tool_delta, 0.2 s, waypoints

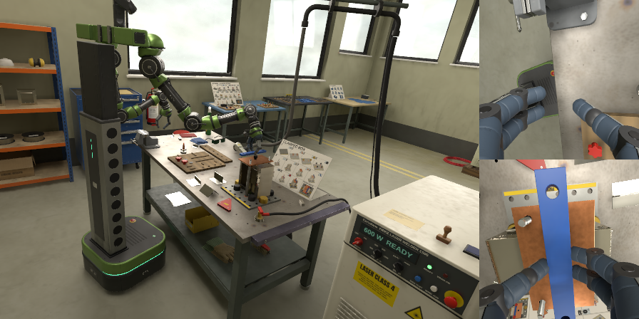R 140 583 1649, -1 100 1, -59 -1 81, 19, tips 0 -18 145, 12 19 147, -12 19 146. L -544 645 2207, -26 96 -12, 87 29 40, 30, tips 0 24 146, 12 -23 147, -12 -23 147. Base. Camera 1617, 4 36 93, 100 -10 0

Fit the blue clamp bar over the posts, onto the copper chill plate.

R500492505501500500486t500530484i500475489m500475489 L501500500500500500501t500500500i500500500m500500500 B500501500
